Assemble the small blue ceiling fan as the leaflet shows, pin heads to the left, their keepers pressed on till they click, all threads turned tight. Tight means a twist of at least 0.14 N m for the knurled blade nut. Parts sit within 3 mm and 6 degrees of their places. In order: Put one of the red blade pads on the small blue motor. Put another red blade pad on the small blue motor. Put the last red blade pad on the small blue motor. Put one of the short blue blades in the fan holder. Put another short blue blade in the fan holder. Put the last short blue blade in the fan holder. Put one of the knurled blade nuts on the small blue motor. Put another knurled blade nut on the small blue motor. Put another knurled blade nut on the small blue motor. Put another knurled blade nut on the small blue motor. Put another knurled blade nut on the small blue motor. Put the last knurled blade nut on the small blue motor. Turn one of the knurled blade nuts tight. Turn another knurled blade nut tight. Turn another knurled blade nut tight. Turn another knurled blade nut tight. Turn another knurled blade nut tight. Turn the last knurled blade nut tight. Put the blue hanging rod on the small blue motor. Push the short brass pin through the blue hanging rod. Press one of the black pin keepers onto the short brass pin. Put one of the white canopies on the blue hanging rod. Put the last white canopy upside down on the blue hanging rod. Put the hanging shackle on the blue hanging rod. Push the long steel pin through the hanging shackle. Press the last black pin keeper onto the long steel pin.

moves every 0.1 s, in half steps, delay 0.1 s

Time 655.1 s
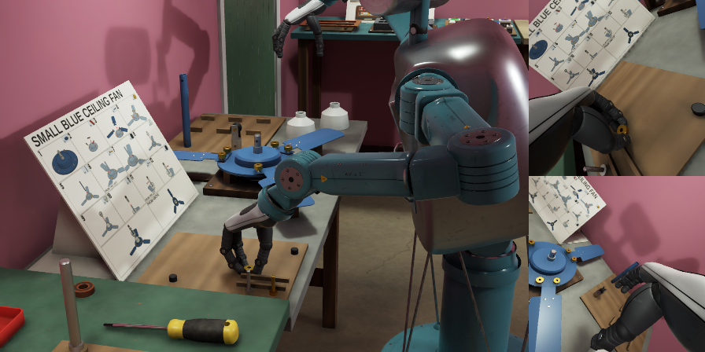C520 R520582693500600500400500497086t515496624i521597625m504598625e587559748 L490644525500600500591500458012t514467625i525441626m506440625e576583484

Li498509497
L499498502
L499496502t503487496i498508497
L500490500t503489497m500503498
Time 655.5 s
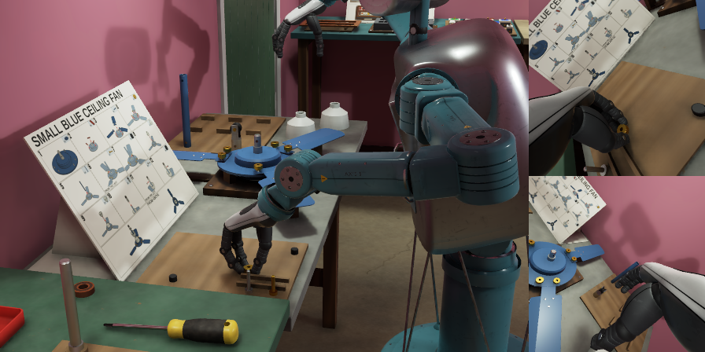C520 R520582693500600500400500497086t515496624i521597625m504598625e587559748 L490644525500600500591500458011t514466625i525440626m506440625e575583484

L500484500
L500480500
L500480500m500503499
L500482500
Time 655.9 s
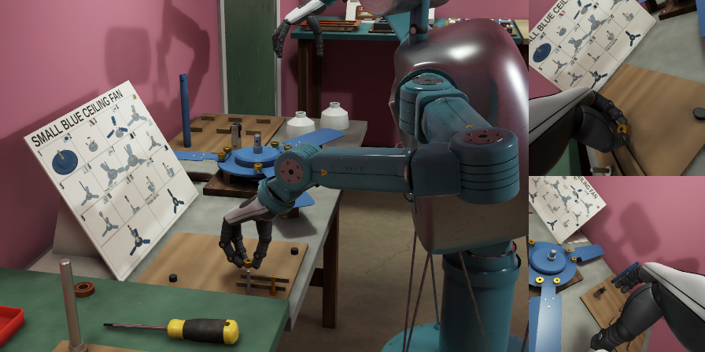C520 R520582693500600500400500497086t515496624i521597625m504598625e587559748 L490640525500600500591500458012t515467625i525440626m506440625e576583484

L498484499
hold
L500498500
hold
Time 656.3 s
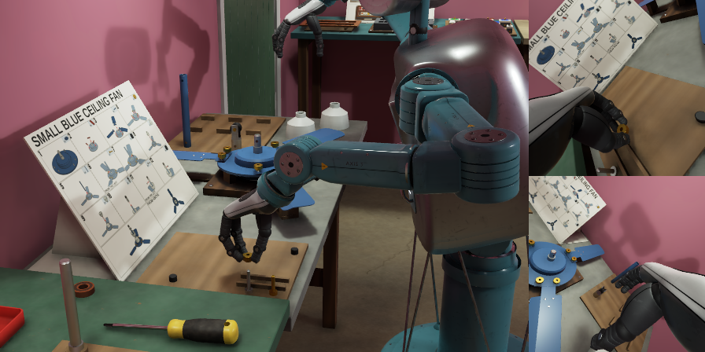C520 R520582693500600500400500497086t515496624i521597625m504598625e587559748 L490638525500600500591500458012t515467625i525440626m506440625e576583484

hold
L502480509500502500500
L505458522500506500500
L506438539500510500500
L508424550501512498500
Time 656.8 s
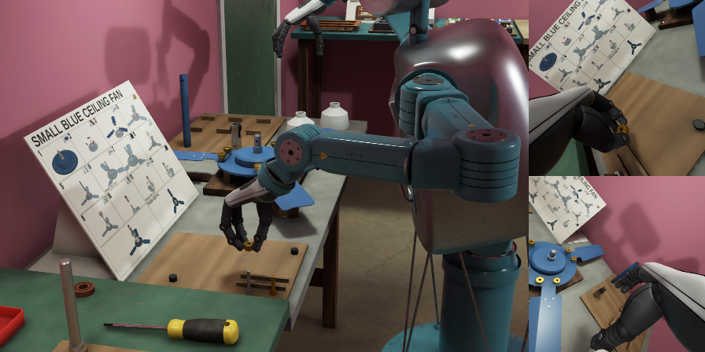C520 R520582693500600500400500497086t515496624i521597625m504598625e587559748 L491630530500600500589500454012t515467625i525440626m506440625e575583484

L508414556501514498500e465502499
L509410560500516500500t503488496i498509497m500504499e454502500
L511416567500516500500t503486496i498510497e443496504
L512426578500518500500t503485495i497511496m500505498e428492508
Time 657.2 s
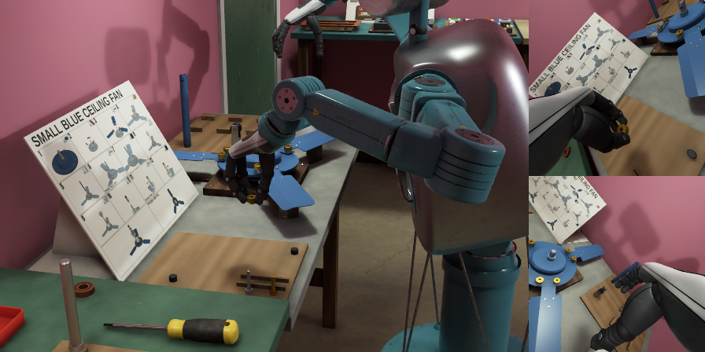C520 R520582693500600500400500497086t515496624i521597625m504598625e587559748 L492611543500600500583500445012t515466625i525440626m506440625e565582484

L513448590501522498500
L515468601501526498500t503487496i498510497m500504498
L517486606502528501500t502489497i499509497m500502499
L517494608502526501500
